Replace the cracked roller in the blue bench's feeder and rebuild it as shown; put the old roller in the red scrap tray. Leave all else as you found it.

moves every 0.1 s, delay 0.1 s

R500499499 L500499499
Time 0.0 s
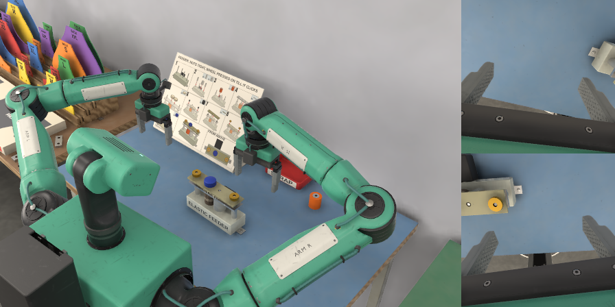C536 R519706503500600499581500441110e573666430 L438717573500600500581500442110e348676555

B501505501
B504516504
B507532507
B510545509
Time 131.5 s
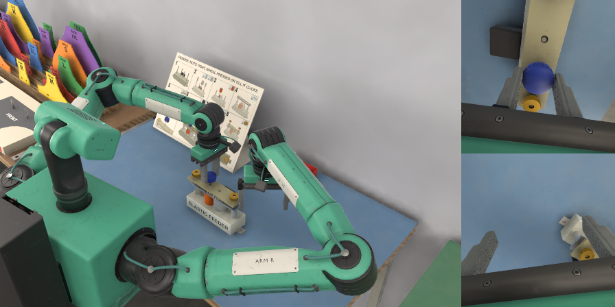C536 R525720490499600500400499500110e559677408 L485729536499600500433500426039e401673578

R504506491
hold
hold
hold
hold
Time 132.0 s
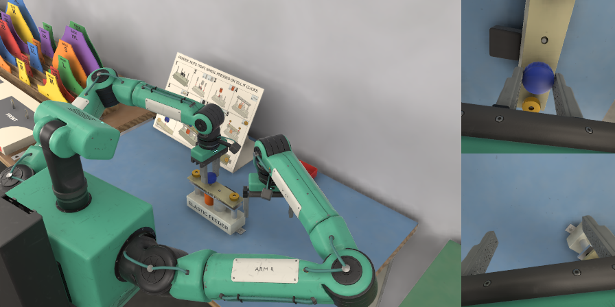C536 R527722486500600500400500500110e559682402 L485729536499600500433500426039e402674578

hold
R499498500
hold
hold
R498499500
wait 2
L498502500499500500500
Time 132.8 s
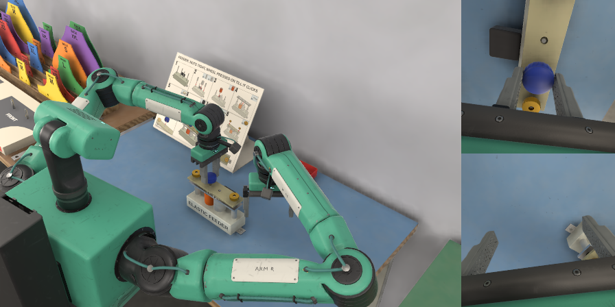C536 R527722487500600500400500500110e559682402 L485729536499600500433500426039e402673578

L498504500
L499505500
L499505500
hold
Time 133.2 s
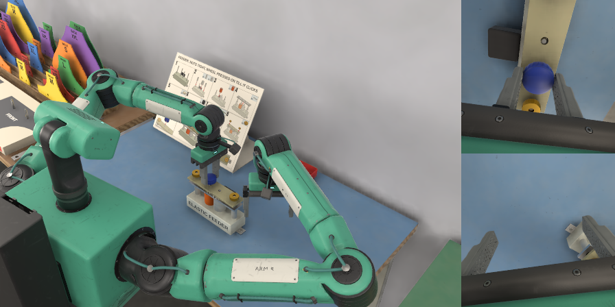C536 R527722487500600500400500500110e559682402 L485731536499600499433499426039e402675578

hold
hold
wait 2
L499503500
L499506500
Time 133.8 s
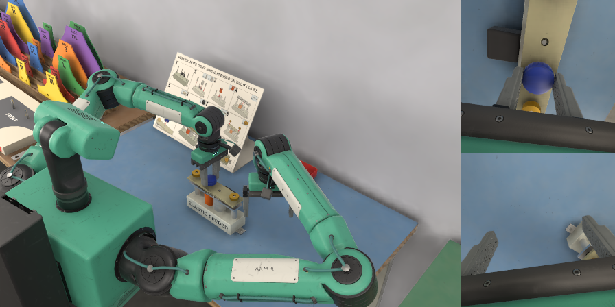C536 R527722487500600500400500500110e559682402 L484732536499600499433499426039e402675578

L499508500
L499508500
L499512500
L499515500
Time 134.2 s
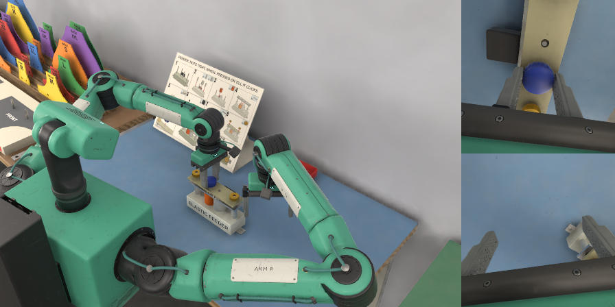C536 R527722486500600500400500500110e559681402 L485733536500600499433500426039e402676579

hold
L499515500
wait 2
L499510500
L499506500
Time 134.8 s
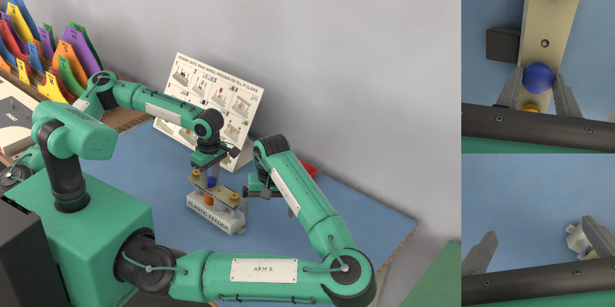C536 R527722486500600500400500500110e559682402 L484734536500600499433499426039e402677579

L499501500
L499498500
L499497500
hold
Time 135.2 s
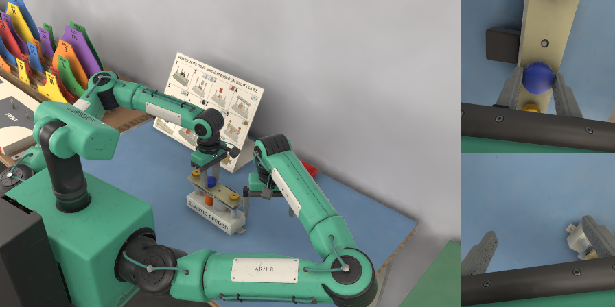C536 R527722487500600500400500500110e559682402 L484734536500600500433499426039e402677579

hold
L499496500500500500515
Le501496498
L499496500
L498497499
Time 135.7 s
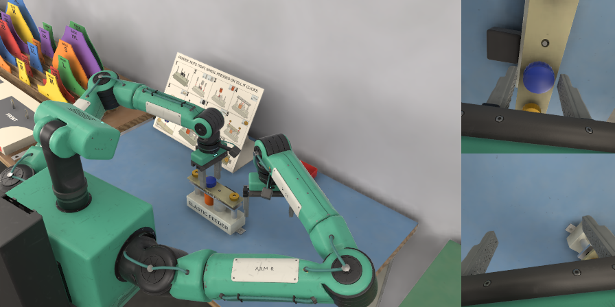C536 R527722487500600500400500500110e559682402 L485733536500600500433500426054e402676579

L498491499
L498482500
L497469500
L495458500500500500540
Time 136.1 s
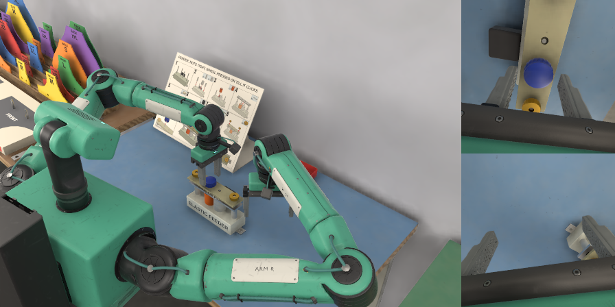C536 R527722487500600500400500500110e559682402 L484729536500600499433499426054e401674578

L488454498500500500540e491478495
L480459497500500500540e485479498
L471475496500500500533e478486504
L466492495
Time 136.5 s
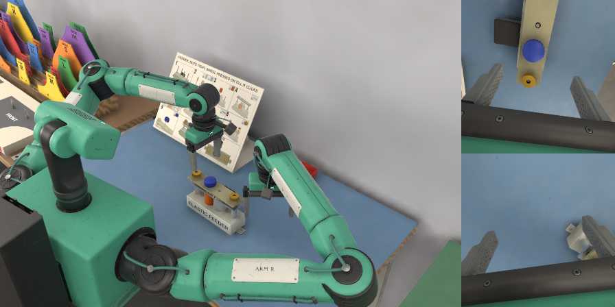C536 R527722487500600500400500500110e559681402 L479710535500600499433499426106e394664577

L471504496
L481509498
L491507499
L497503499
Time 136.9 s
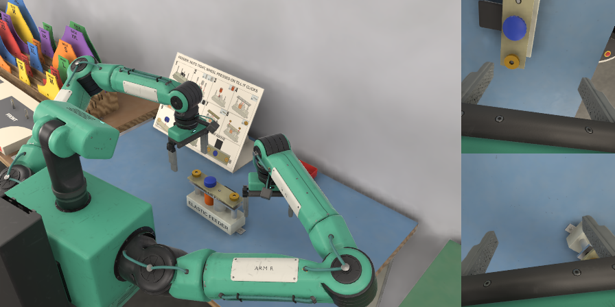C536 R527722487500600500400500500110e559681402 L469712533500600499433499426110e388665580

hold
hold
L498499500
hold
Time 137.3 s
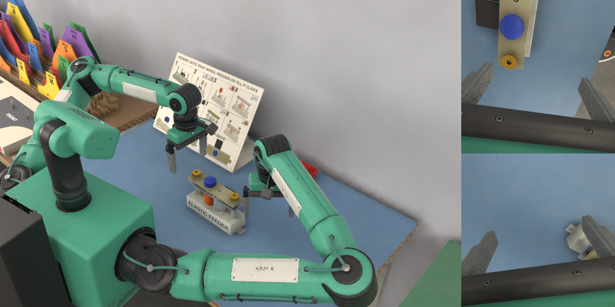C536 R527722487500600500400500500110e559681402 L469712533499600499433499426110e388665580

L498499500
L498499500
hold
hold
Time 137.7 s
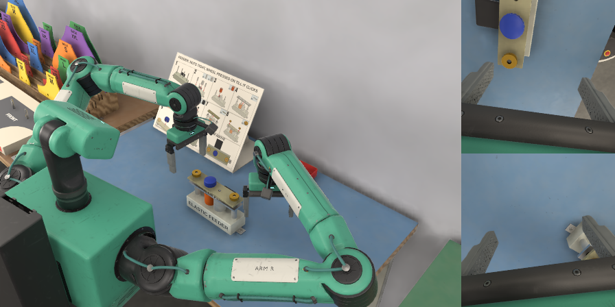C536 R527722487500600500400500500110e559681402 L468712533499600499433499426110e388665580

hold
hold
hold
hold
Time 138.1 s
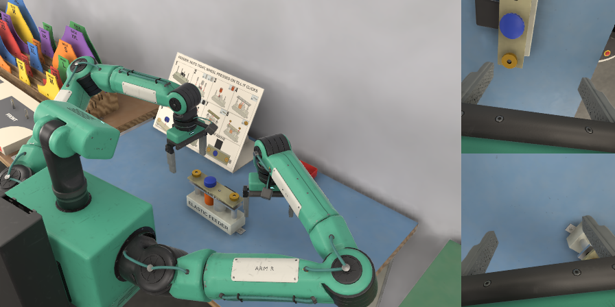C536 R527722487500600500400500500110e559681402 L468712533499600499433499426110e388665580

done
